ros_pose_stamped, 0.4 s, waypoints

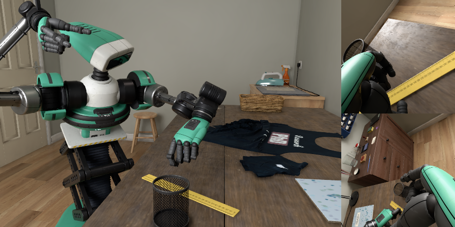R 512 -181 1169, 60 76 -27, 67 -65 -36, 72, tips 15 -12 123, 16 105 124, 6 43 75, -10 40 67, -22 39 59. L 699 40 820, -6 0 -100, -27 96 1, 29, tips 16 -17 107, 16 -77 108, 6 -44 74, -10 -40 66, -22 -39 60. Camera 1253 -369 1114, -82 54 -21, 55 83 0
right_pose: {position: {x: 0.5119, y: -0.1810, z: 1.1693}, orientation: {x: -0.770, y: -0.205, z: -0.484, w: 0.362}}
right_gripper: {position: 0.0718}
right_thumb: {thumb_x: 0.0151, thumb_y: -0.0123, thumb_z: 0.1230}
right_index: {index_x: 0.0155, index_y: 0.1055, index_z: 0.1238}
right_middle: {middle_x: 0.0059, middle_y: 0.0434, middle_z: 0.0745}
right_ring: {ring_x: -0.0097, ring_y: 0.0397, ring_z: 0.0666}
right_little: {little_x: -0.0216, little_y: 0.0387, little_z: 0.0592}
left_pose: {position: {x: 0.6989, y: 0.0397, z: 0.8197}, orientation: {x: 0.137, y: -0.990, z: -0.003, w: 0.028}}
left_gripper: {position: 0.0290}
left_thumb: {thumb_x: 0.0158, thumb_y: -0.0166, thumb_z: 0.1071}
left_index: {index_x: 0.0159, index_y: -0.0774, index_z: 0.1078}
left_middle: {middle_x: 0.0063, middle_y: -0.0437, middle_z: 0.0739}
left_ring: {ring_x: -0.0096, ring_y: -0.0400, ring_z: 0.0660}
left_little: {little_x: -0.0216, little_y: -0.0391, little_z: 0.0598}

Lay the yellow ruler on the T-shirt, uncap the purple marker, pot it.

right_pose: {position: {x: 0.5121, y: -0.1812, z: 1.1691}, orientation: {x: -0.770, y: -0.205, z: -0.484, w: 0.362}}
right_gripper: {position: 0.0715}
right_thumb: {thumb_x: 0.0149, thumb_y: -0.0120, thumb_z: 0.1231}
right_index: {index_x: 0.0157, index_y: 0.1056, index_z: 0.1242}
right_middle: {middle_x: 0.0058, middle_y: 0.0432, middle_z: 0.0753}
right_ring: {ring_x: -0.0095, ring_y: 0.0394, ring_z: 0.0665}
right_little: {little_x: -0.0214, little_y: 0.0387, little_z: 0.0592}
left_pose: {position: {x: 0.7282, y: 0.0260, z: 0.7531}, orientation: {x: 0.148, y: -0.989, z: -0.003, w: 0.020}}
left_gripper: {position: 0.0293}
left_thumb: {thumb_x: 0.0159, thumb_y: -0.0164, thumb_z: 0.1071}
left_index: {index_x: 0.0155, index_y: -0.0776, index_z: 0.1076}
left_middle: {middle_x: 0.0063, middle_y: -0.0437, middle_z: 0.0735}
left_ring: {ring_x: -0.0096, ring_y: -0.0400, ring_z: 0.0656}
left_little: {little_x: -0.0214, little_y: -0.0391, little_z: 0.0591}
